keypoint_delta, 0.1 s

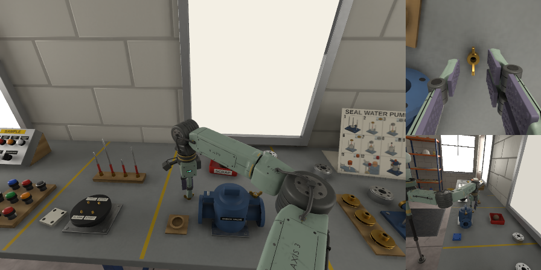R -55 518 519, 0 100 0, -25 0 97, 33. Base. Camera 1368, 0 48 88, 100 0 0

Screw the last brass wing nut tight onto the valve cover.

R501525500498500506502500495
